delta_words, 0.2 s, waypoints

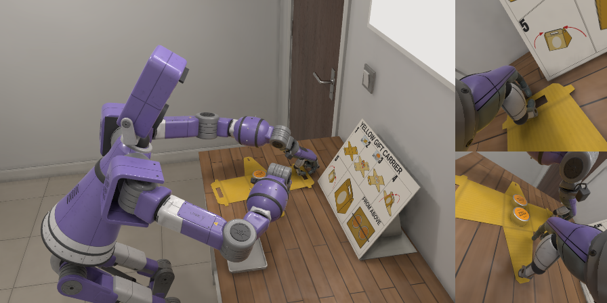R 138 1041 1275, 0 100 0, 25 0 97, 51, tips 15 2 124, 15 92 125, 6 44 74, -10 40 66. L 271 1063 1464, 4 100 1, -96 4 -27, 2, tips 17 -34 107, 18 -57 108, 6 -44 63, -10 -43 56. Base. Camera 1065, -2 54 84, 100 4 0

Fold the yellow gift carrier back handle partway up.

R down 6 open 1t500499500i500500500m500500501r500500500 L right 0 tipaway 0 close 2t501494497i501506497m500500500r500500500 B500500500
